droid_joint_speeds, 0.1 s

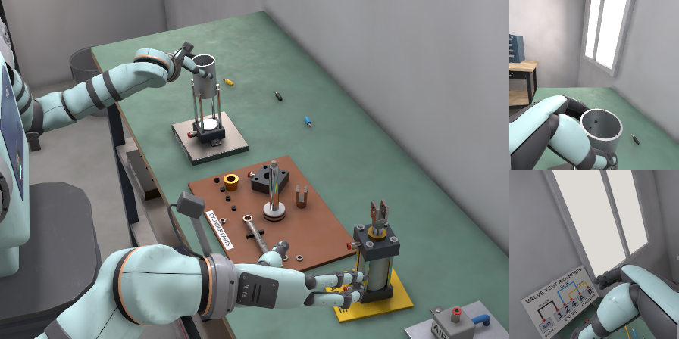R joints -26 77 43 129 70 -52 124, 411 -418 491, 72 57 -39, 63 -77 4, 81, tips 13 -10 103, 18 89 104, 3 90 105. L joints -1 29 8 110 6 -85 144, 445 513 209, 80 13 -59, 16 -99 -1, 48, tips 13 -9 104, 17 -69 106, 3 -70 105. Torso joints 426. Base. Camera 219 -938 1066, 18 76 -62, 97 -25 -3

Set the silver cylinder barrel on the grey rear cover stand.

[0.00, 0.00, -0.01, 0.00, -0.01, 0.01, 0.00, 0.00, 0.000, 0.000, 0.000, 0.000, 0.000, 0.000, 0.000, 0.000, 0.000, -0.09, -0.02, -0.20, -0.36, -0.37, 0.44, 0.21, 0.59, 0.000, 0.000, 0.000, 0.000, 0.000, 0.000, 0.000, 0.000, 0.000, 0.003, 0.000, 0.000, 0.00]
